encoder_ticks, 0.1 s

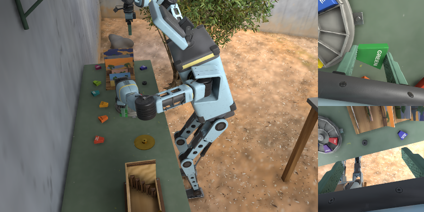R joints 10 134 33 96 135 -97 27, 406 -360 406, 0 0 -100, 0 -100 0, 110. L joints 110 29 -95 102 -93 84 58, 475 101 68, 1 0 -100, 27 96 0, 49. Torso joints 445. Base. Camera 400 1376 1071, -8 -79 -61, -99 11 -1
2163,3577,2419,3143,3583,943,2356,110,3304,2375,962,3207,988,3002,2703,49,445,0,0,2048

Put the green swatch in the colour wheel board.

2161,3576,2418,3144,3583,945,2357,110,3311,2280,962,3169,1000,3005,2656,38,446,0,0,2048
